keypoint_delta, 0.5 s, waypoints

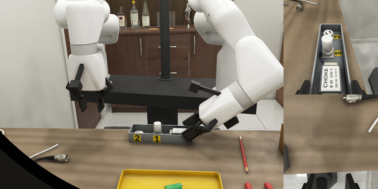R -162 296 752, 0 100 0, -98 0 17, 44. L 120 365 701, -78 62 14, 18 0 98, 60. Camera 1203, -2 34 94, 100 5 0

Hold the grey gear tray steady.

R500500500 L361501531497500482503500521
